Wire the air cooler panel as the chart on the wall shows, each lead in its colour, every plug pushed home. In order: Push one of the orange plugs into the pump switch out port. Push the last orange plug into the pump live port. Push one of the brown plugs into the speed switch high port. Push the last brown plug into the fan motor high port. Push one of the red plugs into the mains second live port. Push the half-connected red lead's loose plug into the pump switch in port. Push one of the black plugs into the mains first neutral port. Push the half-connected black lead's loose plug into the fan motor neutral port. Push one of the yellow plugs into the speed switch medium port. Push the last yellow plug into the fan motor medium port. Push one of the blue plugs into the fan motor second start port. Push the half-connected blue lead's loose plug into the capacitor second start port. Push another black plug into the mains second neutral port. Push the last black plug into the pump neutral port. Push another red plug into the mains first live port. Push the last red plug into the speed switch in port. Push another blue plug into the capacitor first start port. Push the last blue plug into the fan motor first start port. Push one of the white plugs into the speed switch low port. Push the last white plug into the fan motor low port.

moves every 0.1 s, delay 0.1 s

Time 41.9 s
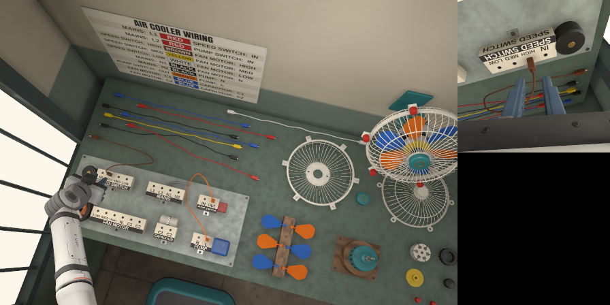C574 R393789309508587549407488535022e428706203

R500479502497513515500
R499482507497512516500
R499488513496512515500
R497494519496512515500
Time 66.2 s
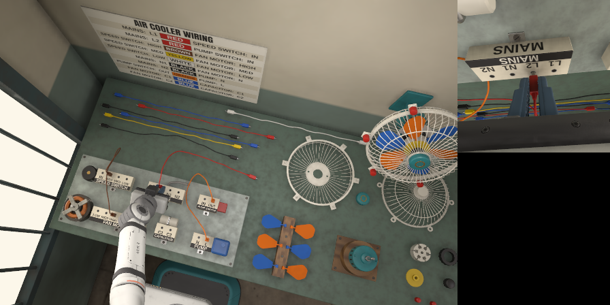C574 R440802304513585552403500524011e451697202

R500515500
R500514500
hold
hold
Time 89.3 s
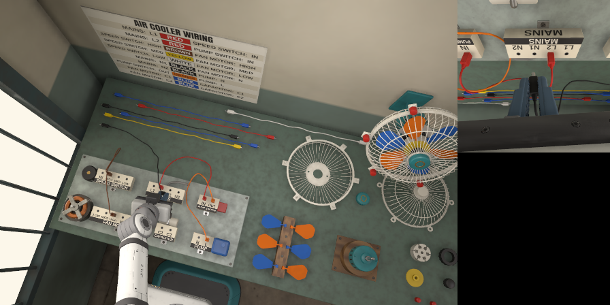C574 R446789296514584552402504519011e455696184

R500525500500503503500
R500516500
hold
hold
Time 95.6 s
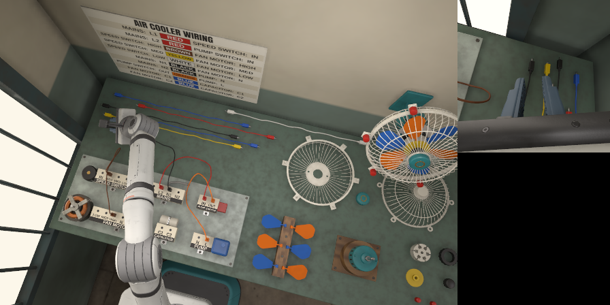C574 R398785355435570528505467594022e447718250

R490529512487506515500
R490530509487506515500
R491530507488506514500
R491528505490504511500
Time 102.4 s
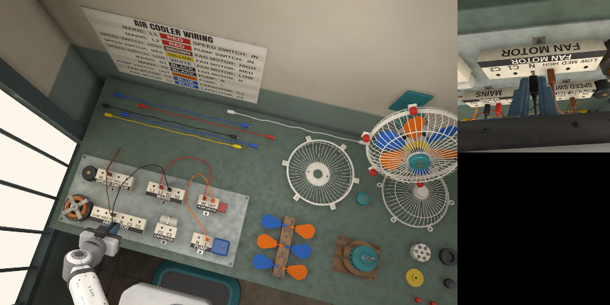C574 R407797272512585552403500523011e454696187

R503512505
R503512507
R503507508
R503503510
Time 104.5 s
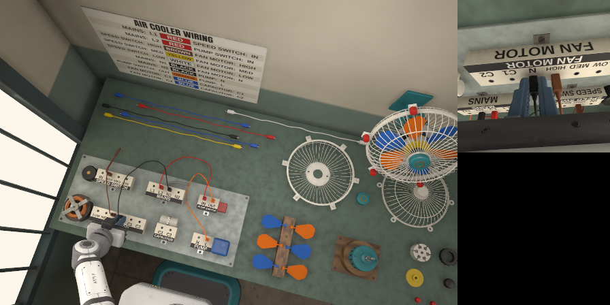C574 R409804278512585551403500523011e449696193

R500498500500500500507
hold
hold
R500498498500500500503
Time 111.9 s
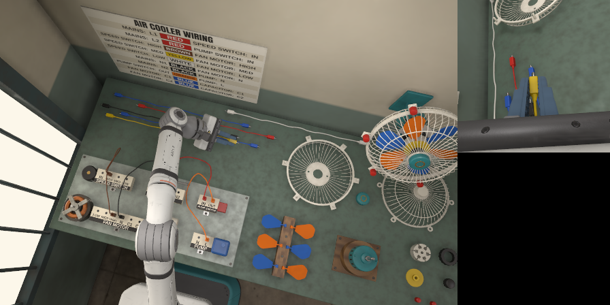C574 R501788343579561494467535412011e455725258

R472478491518504505500
R466484488518504506500
R460491486518504507500
R457496485518504507500
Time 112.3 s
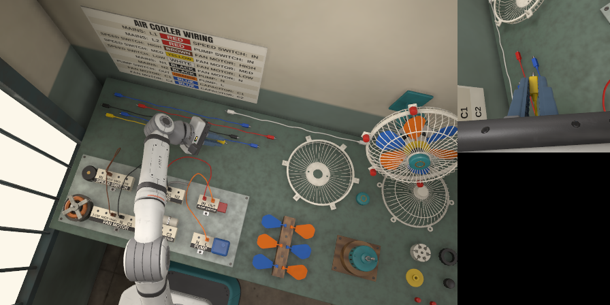C574 R490780339575566506459554426011e451716247

R455499485517504508500
R455500485516504509500
R456500485516504510500
R457500485516504511500
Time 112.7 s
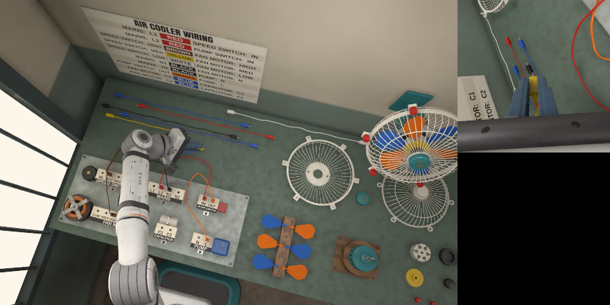C574 R473779333568571519449565443011e447708235

R457500485515505511500
R458500486515505512500
R458500486514505513500
R459499486514505513500
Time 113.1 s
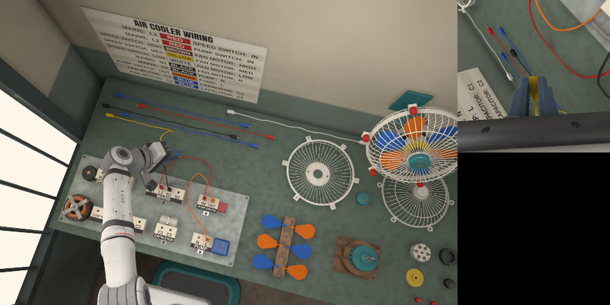C574 R455779327559575531436566462011e444704225

R459499486513505514500
R458500486512505514500
R459500486511506515500
R459500486511506515500
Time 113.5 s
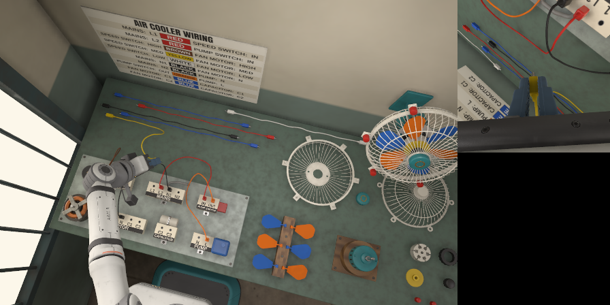C574 R439779321547578542421558479011e443701216

R460500486510506516500
R460499486509506516500
R460500486508506517500
R459500487508506517500
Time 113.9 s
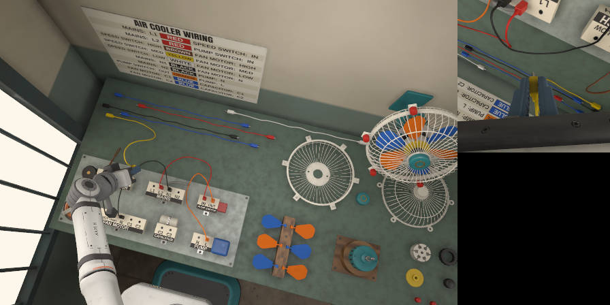C574 R422779315533580549409542494011e443699209

R459500486507506517500
R461502487506507517500
R469510490504509516500
R478520493501511515500
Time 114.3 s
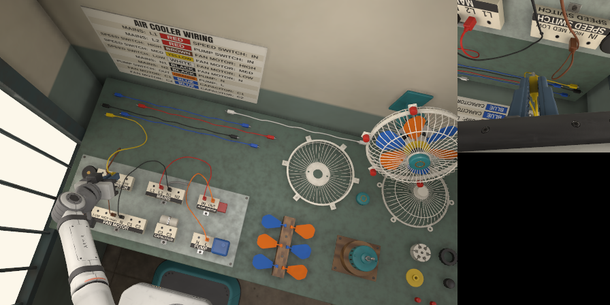C574 R408779310521581555403522504011e443698205

R488530497499511512500
R496534500498511510500
R501533501498507506500
R501527501
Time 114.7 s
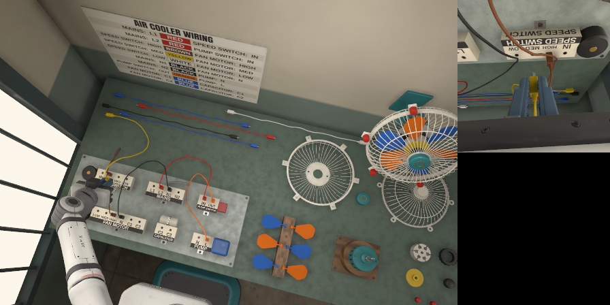C574 R400790307513584553402502521011e440699208

R500516500
hold
hold
hold
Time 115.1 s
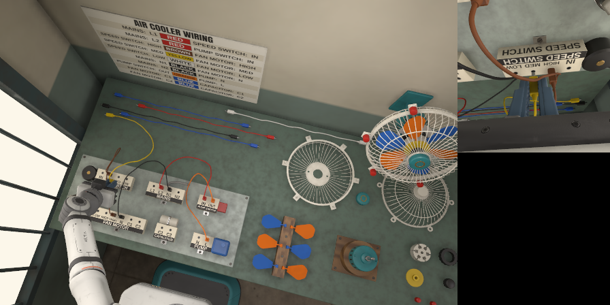C574 R400797307512585552403500523011e438700211

R501507501
R502513502
R502513505
R502507508
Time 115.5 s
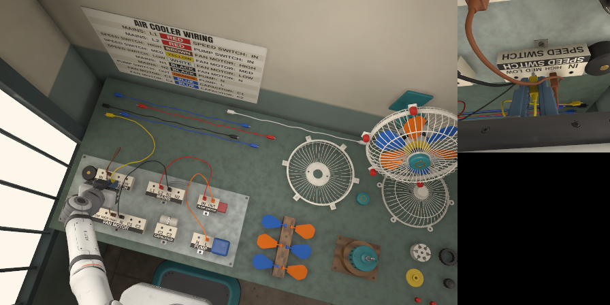C574 R400800308512585551403500523011e437701213

R503502511
R504501512
R503501510
R501502506
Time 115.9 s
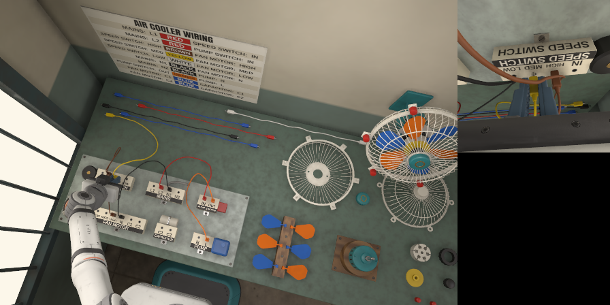C574 R402802312512585551403500523011e436702216

R500505502
R500509500
R500513500
R501515500
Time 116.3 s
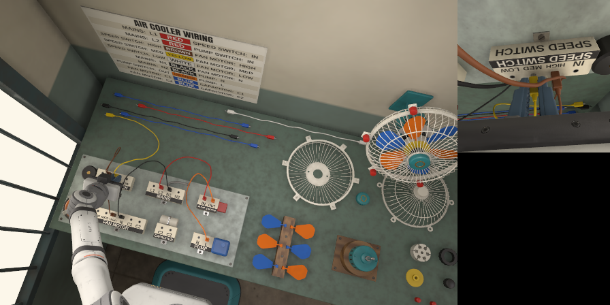C574 R402803313512585552403499523011e436702217

hold
R501510500
hold
hold
R501505499
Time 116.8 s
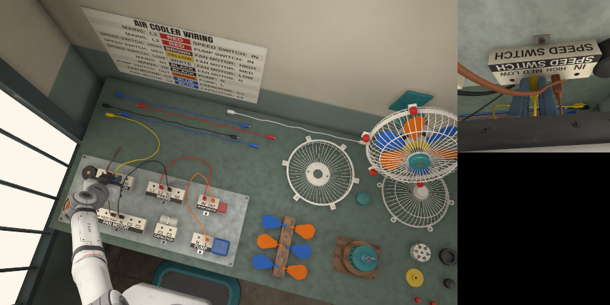C574 R402804313512584553403499523011e435703218

R500501499
R500499499
R500498499
hold
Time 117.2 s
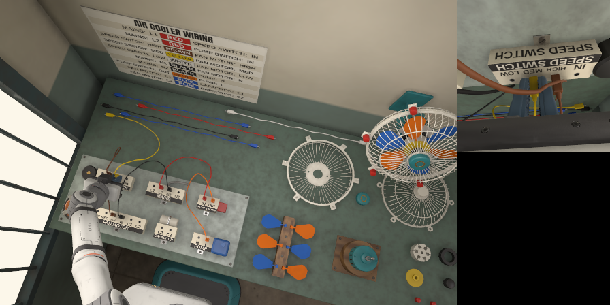C574 R402804313512585552403500523011e435703218

hold
R500498499500500500510
R500498499500500500507
hold
hold
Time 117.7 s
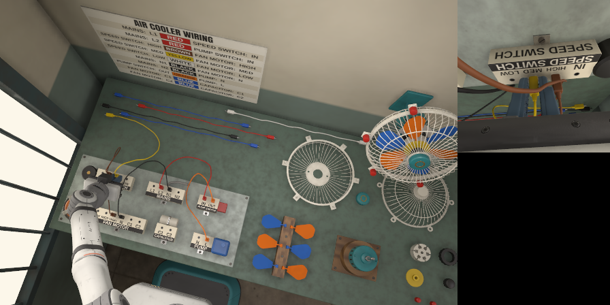C574 R402804313512585552403500523018e435703218

R499493496
R498479489
R496467484500502502500
R497463486500506506504
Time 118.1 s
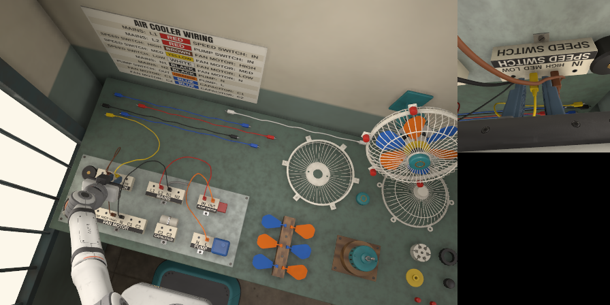C574 R401801311512585551403500523018e437701215

R498466492499510511500
R499468497499512514500
R500471502498513514500
R500475507498514514500
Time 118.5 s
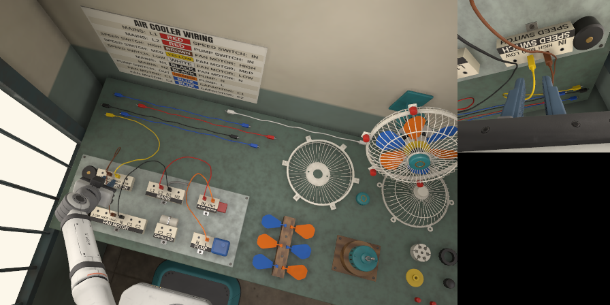C574 R400786307507587550407488535022e442699207

R500483514497514514500
R500491521495514514500
R499497527494514513500
R499500530494514513500
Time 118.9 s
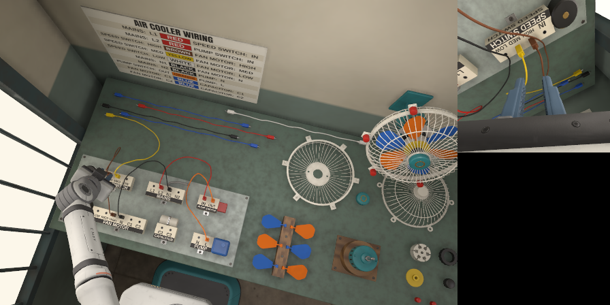C574 R400779312499589545420473553022e443699208

R499500530495513513500
R499500530495513514500
R499500530494513514500
R499500530494512515500
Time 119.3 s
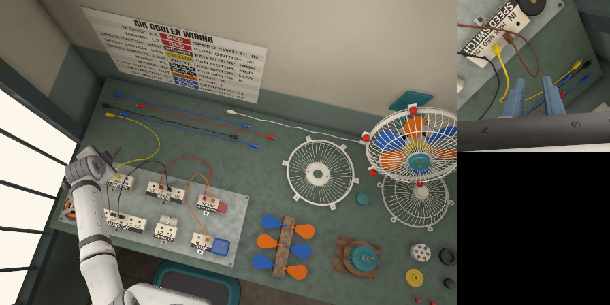C574 R399779324490592538437465569022e441702220

R500500531495512515500
R500500531495511516500
R499500531495511516500
R499500532495510516500
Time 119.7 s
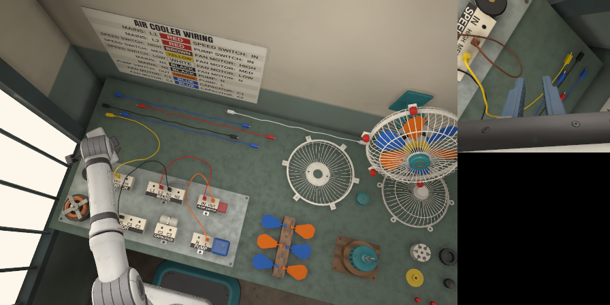C574 R399779337477592532458460582022e440707231

R499500532495510516500
R499500532495509517500
R499501532495509517500
R499503532495509517500
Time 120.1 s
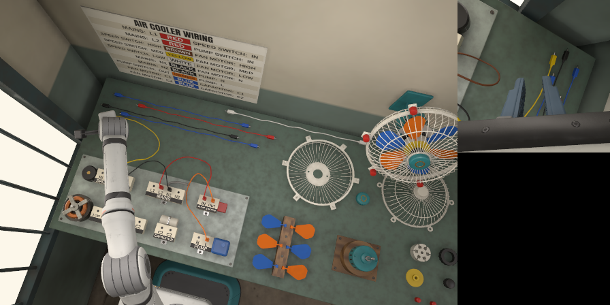C574 R398779348463588530477460589022e442714243

R499508531495508517500
R500514528494507518500
R500520524492507517500
R499524520491506517500
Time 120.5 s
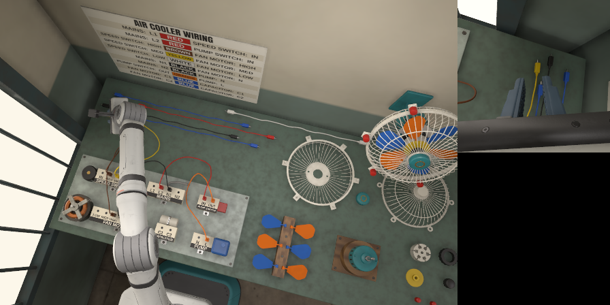C574 R397782362444578528499466594022e444723255

R499526517491506517500
R499527514490506517500
R497528512490506516500
R495528510490505516500
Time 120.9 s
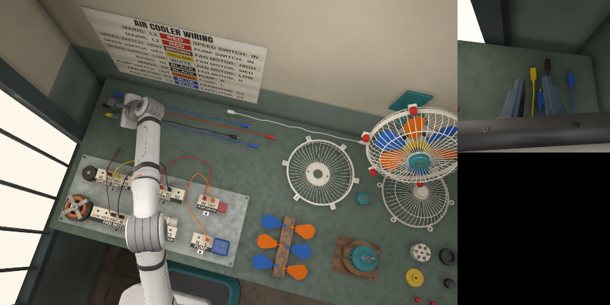C574 R397792370429567523514481597022e447734266

R494528507491504514500
R495526505493503511500
R495520502495502507500
hold
